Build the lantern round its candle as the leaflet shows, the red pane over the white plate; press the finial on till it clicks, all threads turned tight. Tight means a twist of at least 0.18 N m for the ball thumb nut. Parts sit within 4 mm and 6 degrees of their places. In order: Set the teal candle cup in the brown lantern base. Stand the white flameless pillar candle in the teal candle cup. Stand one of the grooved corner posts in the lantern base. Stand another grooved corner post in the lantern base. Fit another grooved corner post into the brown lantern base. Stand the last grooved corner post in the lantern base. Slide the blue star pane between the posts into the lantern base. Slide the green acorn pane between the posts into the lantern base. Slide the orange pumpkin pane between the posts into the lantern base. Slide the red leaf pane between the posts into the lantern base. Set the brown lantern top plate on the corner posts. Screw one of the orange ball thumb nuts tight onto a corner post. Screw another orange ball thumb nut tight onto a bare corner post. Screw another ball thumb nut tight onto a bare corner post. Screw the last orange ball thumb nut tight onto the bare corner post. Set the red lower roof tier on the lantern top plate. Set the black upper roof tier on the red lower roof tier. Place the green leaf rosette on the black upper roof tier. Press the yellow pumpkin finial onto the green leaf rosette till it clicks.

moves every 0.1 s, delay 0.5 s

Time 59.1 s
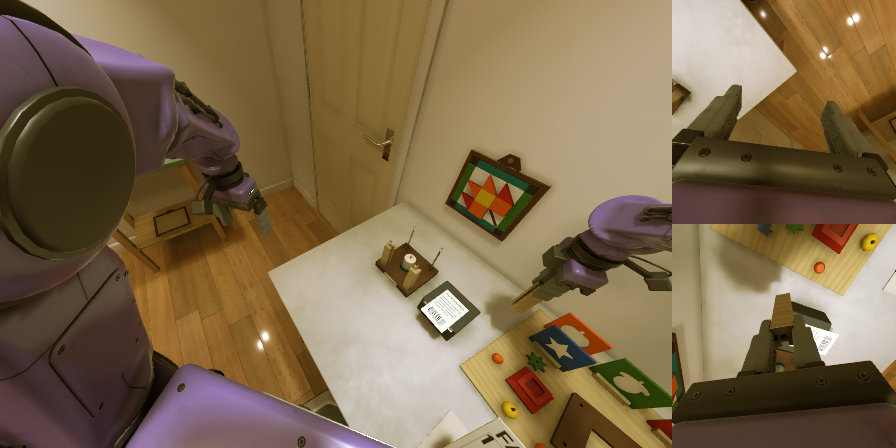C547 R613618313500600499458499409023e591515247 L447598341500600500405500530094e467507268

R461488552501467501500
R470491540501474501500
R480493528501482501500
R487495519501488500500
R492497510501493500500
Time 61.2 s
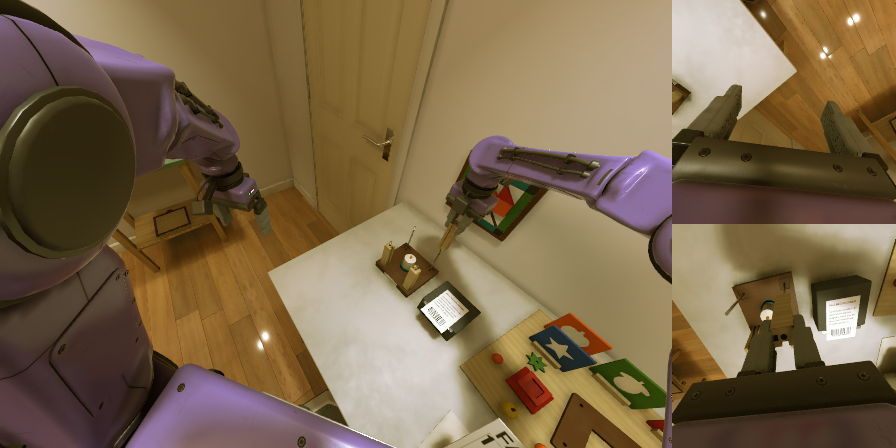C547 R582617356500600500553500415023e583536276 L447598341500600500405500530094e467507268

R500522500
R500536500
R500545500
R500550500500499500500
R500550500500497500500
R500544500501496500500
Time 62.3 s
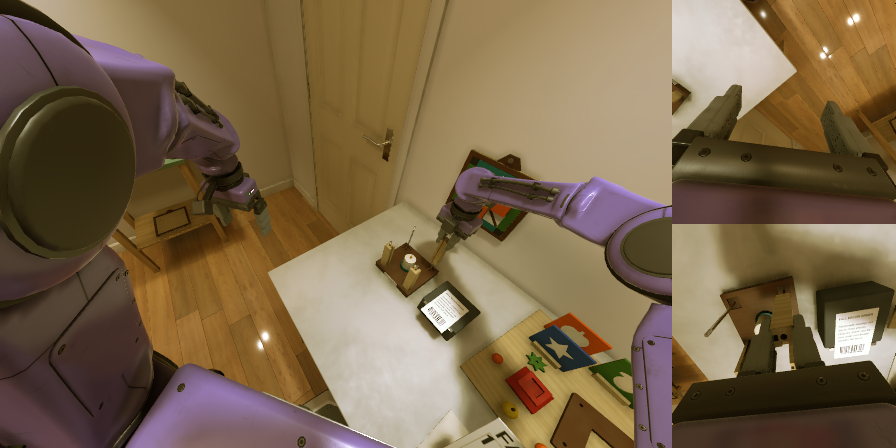C547 R582637356500600500554500416023e583544281 L447598341500600500405500530094e467507268

R500506500
hold
hold
hold
R500501500
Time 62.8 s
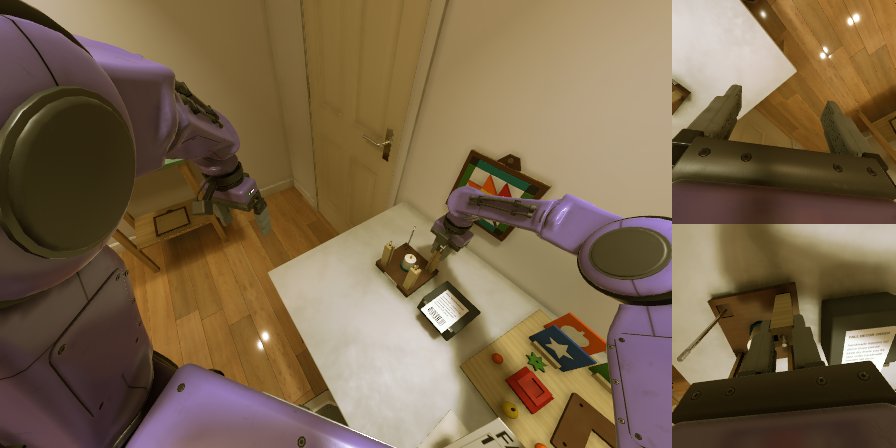C547 R582649356500600501557500418023e584551283 L447598341500600500405500530094e467507268

R500498500
R500497500
hold
hold
hold
hold
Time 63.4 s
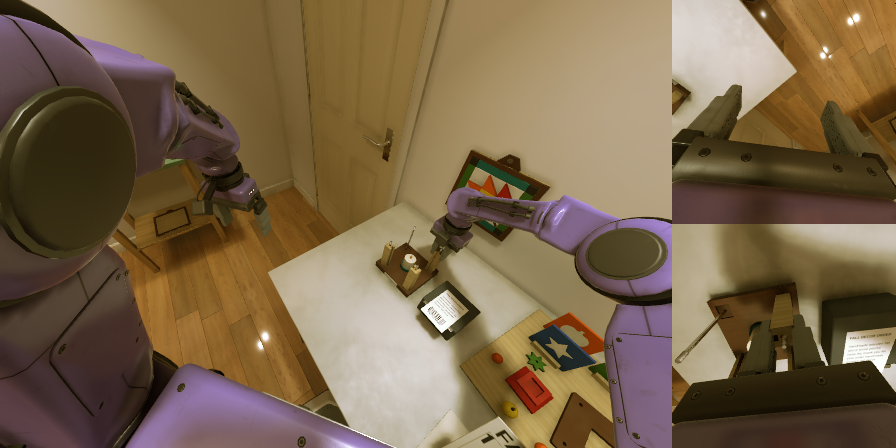C547 R582649356500600501557501418023e584551284 L447598341500600500405500530094e467507268

hold
hold
R500500499
R500504499
R500507499
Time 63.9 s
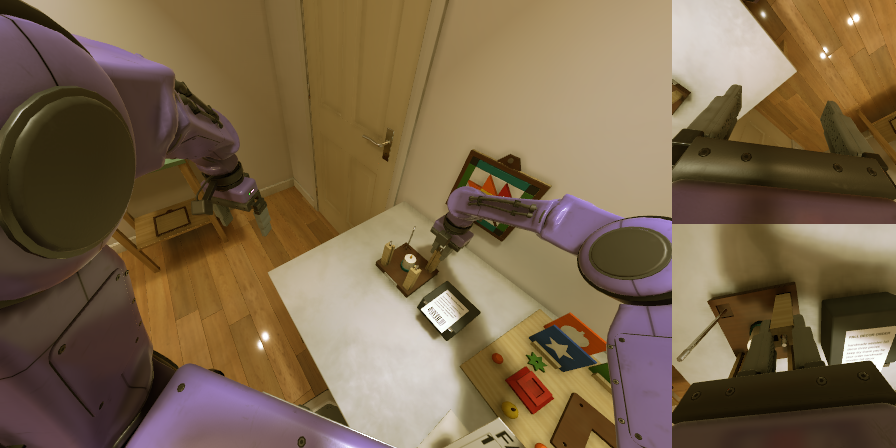C547 R582648356500600501557500418023e584550283 L447598341500600500405500530094e467507268

hold
R500504500
hold
hold
R500500499500500500519
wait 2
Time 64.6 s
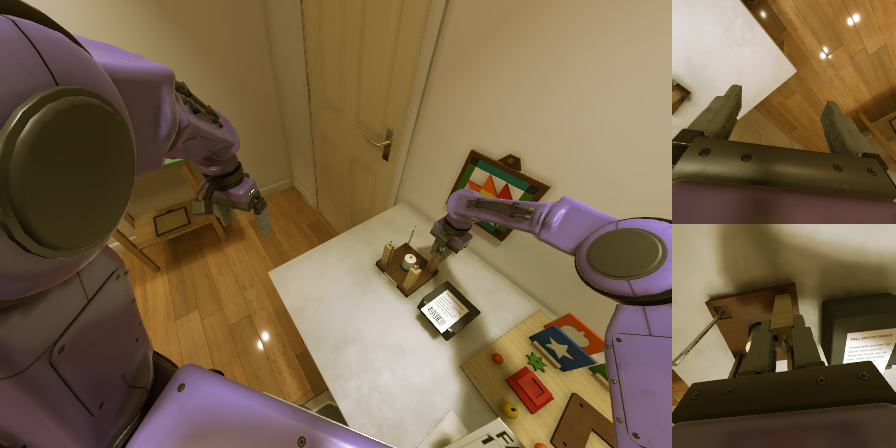C547 R582650356500600501557501418023e584551284 L447598341500600500405500530094e467507268

hold
R500500500
hold
hold
R500484500
R502469498500501500500
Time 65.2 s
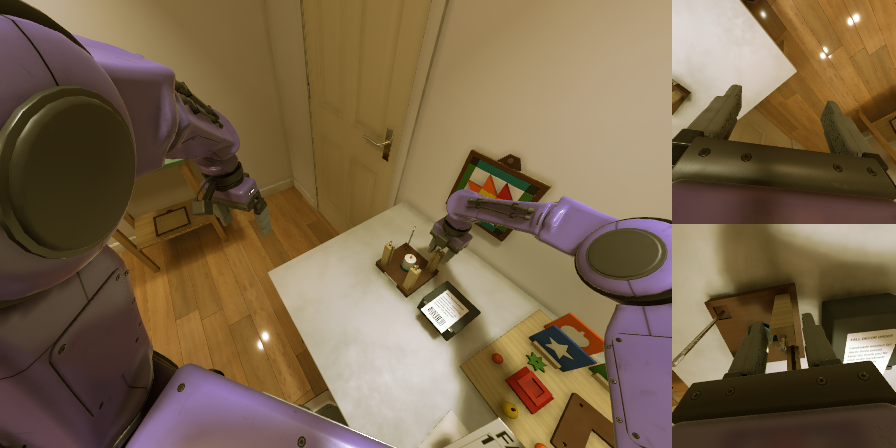C547 R582650355500600501557501418042e584551284 L447598341500600500405500530094e467507268

R510457490500504500500
R520457477499508500500
R534471462499513500500
R545486451499518500500
R551498443500520500500
R553502441500521501500
R553503439499521501500
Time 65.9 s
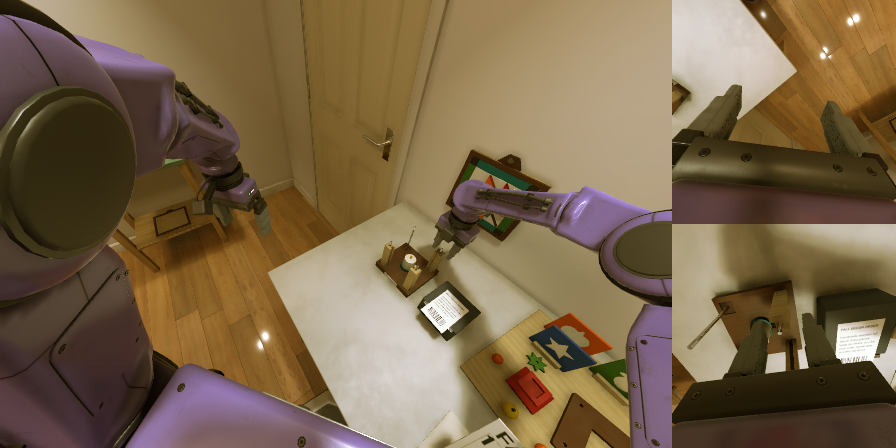C547 R584640354500600501555501416042e585546281 L447598341500600500405500530094e467507268

R553504440499521500500
R554504440499522500500
R554504440499522500500
R554503439499522500500
R554504439499521500500e515492466
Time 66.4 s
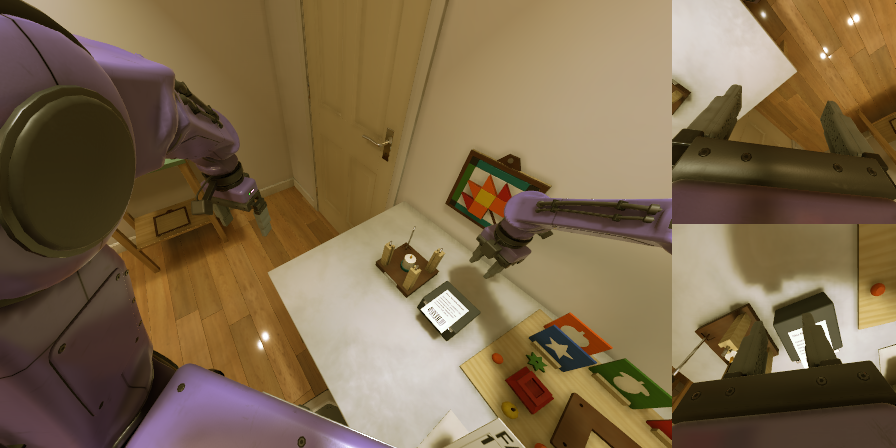C547 R603635333500600501531501405042e594531266 L447598341500600500405500530094e467507268

R554504439499521500500
R554503440499521499500
R554503440499522499500
R554503440499521499500
R554504440499521500500
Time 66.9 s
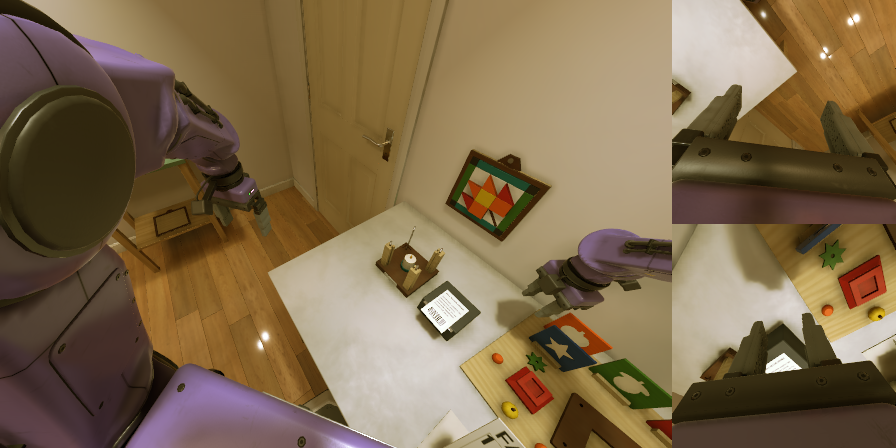C547 R626637307500600501500501400042e604526250 L447598341500600500405500530094e467507268

R554504440500521500500
R554504439500522500500e513509476
R554503439499522499500e510509486
R554503439499522499500e509510494
R554502440499521499500e512514495
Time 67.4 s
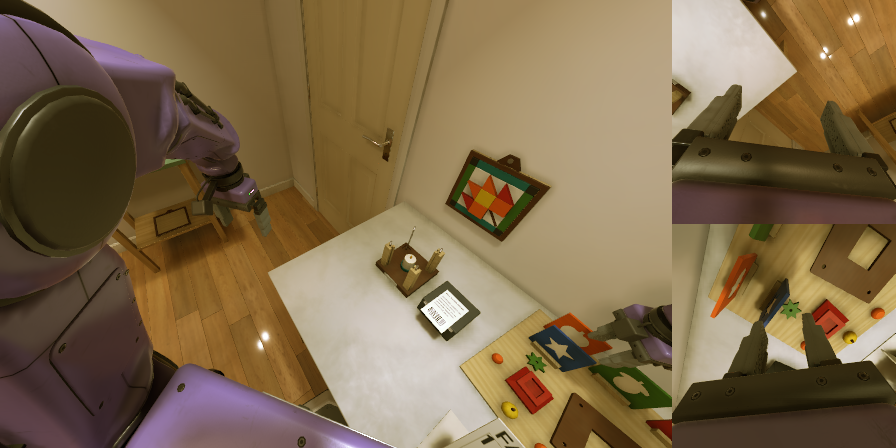C547 R648638282500600501469500405042e610525236 L447599341500600500405500530094e467507268

R554503441499521499500e514518496
R554503441499521500500e518524491
R554503441500521500500e519529487
R551503442500520499500e520532483
R543502451500517499500
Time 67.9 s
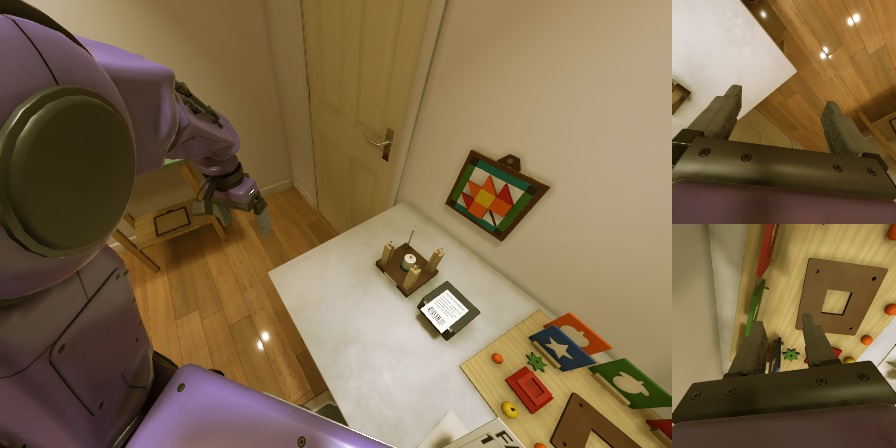C547 R671640257500600501441500420042e616528226 L447598341500600500405500530094e467507268

R534502461499513499500
R524501473499509499500
R516501482499506499500
R508500490
R504500496500502500500
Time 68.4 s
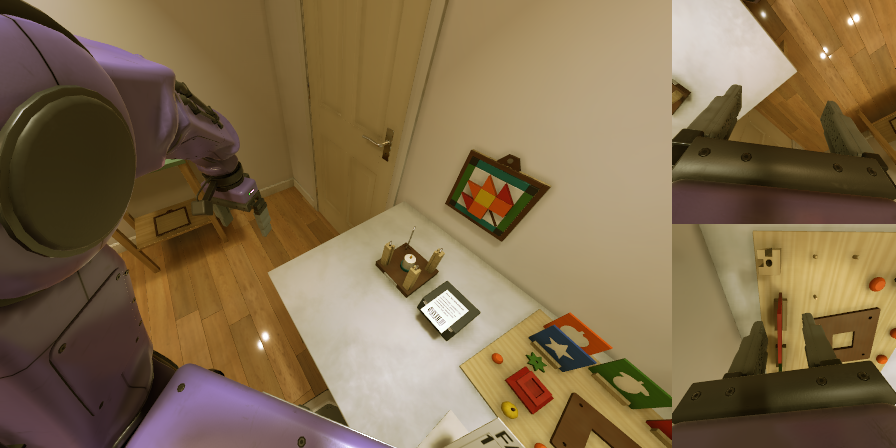C547 R694641232499600501419500441042e623539222 L447598341500600500405500530094e467507268

R501499499
hold
hold
R500515501500502499500
R500529501500504499500
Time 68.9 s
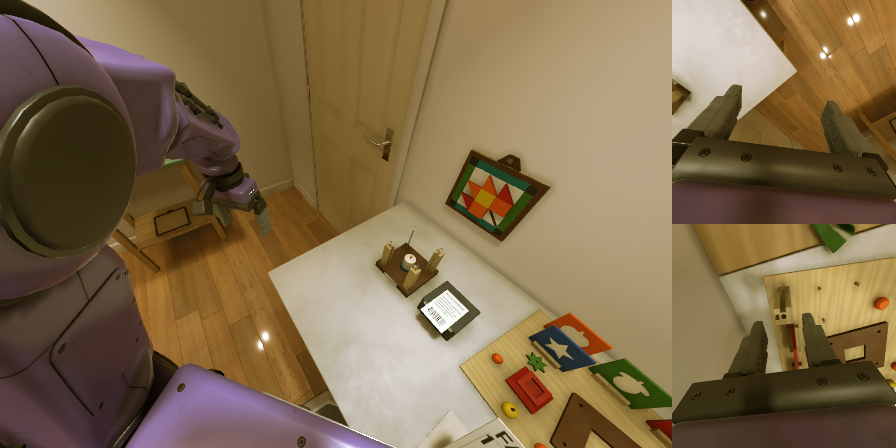C547 R702641222500600500413500451042e628548217 L447598341500600500405500530094e467507268

R499536500
R500530500
R500518500
R500508500
hold
R500500501500500500500
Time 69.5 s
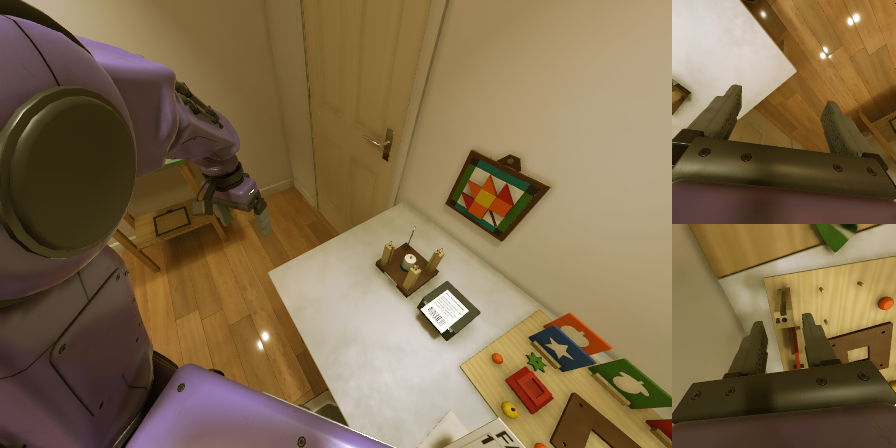C547 R703645222500600500412500453042e629551217 L447599341500600500405500530094e468507268

hold
R500500500
R500500500500500500460
R499499500500500500460
R499499500500500500460
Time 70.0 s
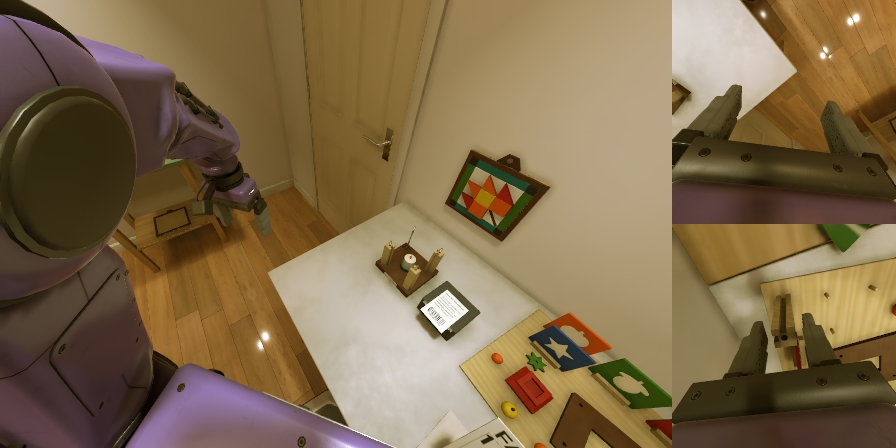C547 R703653222500600500411500454042e630556217 L447598341500600500405500530094e467507268

R499499500500500500490
R500493500500500500490
R500482500500500500490
R500466500
R500451500
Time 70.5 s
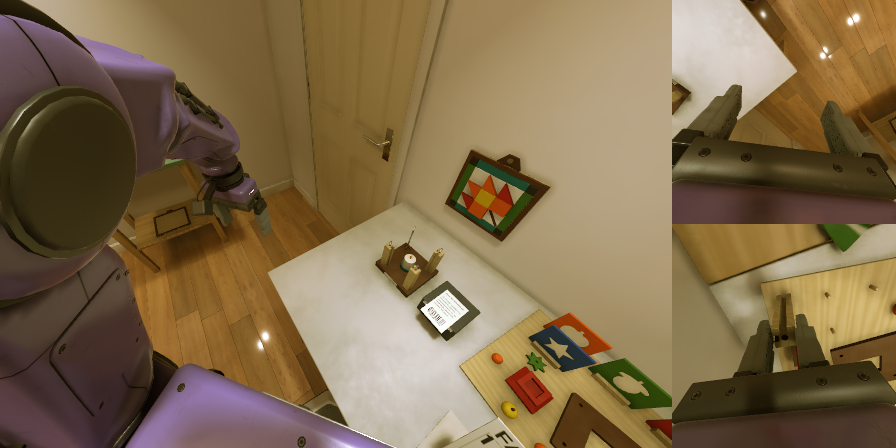C547 R703653222500600500411500455023e630556217 L447598341500600500405500530094e467507268

R498438500e486464507
R494429499e481459514
R478438500e474452524
R455459500e464446531
R440481499e460449531
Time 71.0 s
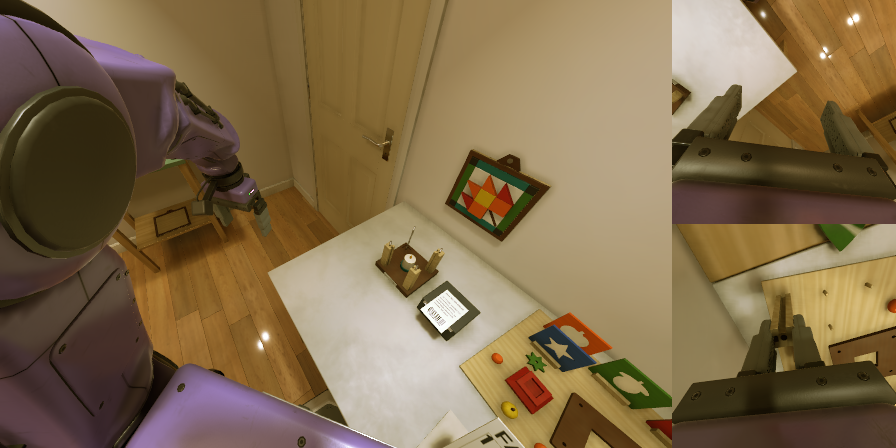C547 R702650222500600500411500455023e629552217 L447598341500600500405500530094e467507268

R441494498e464460525
R457498498e474476518
R476501498
hold
hold
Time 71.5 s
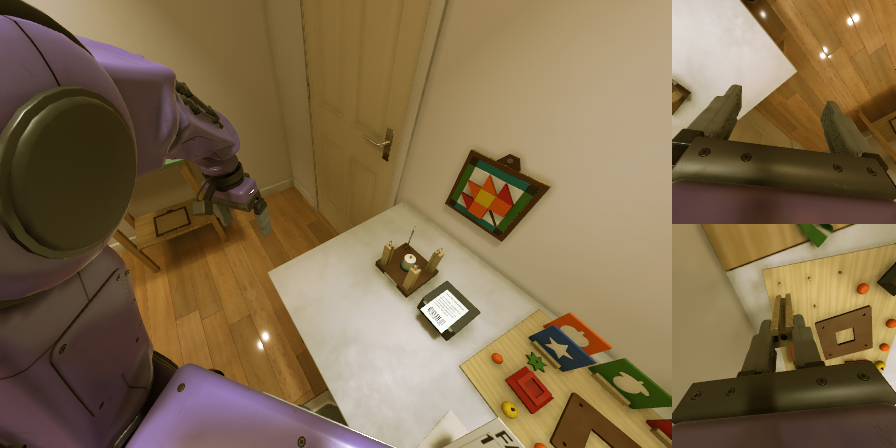C547 R697624222501600500411501454023e620533224 L447598341500600500405500530094e467507268

hold
hold
hold
hold
B500500505
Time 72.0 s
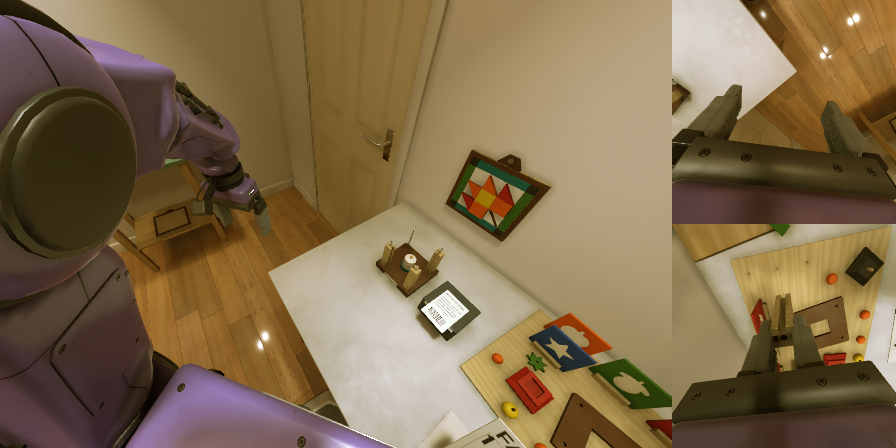C547 R680622222501600500411501455023e610522231 L447598341500600500405500530094e468507268

B500500519
R500499501 L499500500 B500500538
R499498503 B500500552
L497501501 B500500557
B500500552
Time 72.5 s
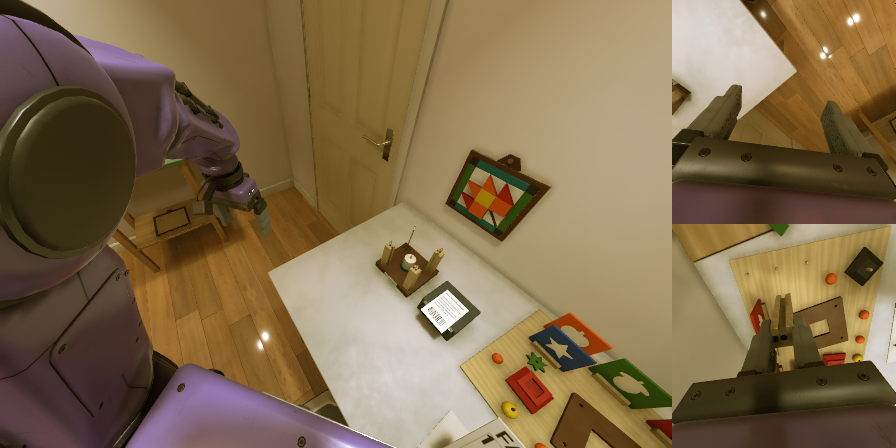C547 R680622221500600500411500455023e610522231 L447598341500600500405500530094e467507268

B500500539
B500500519
R501501497
R501501497 L502499499
L501500500
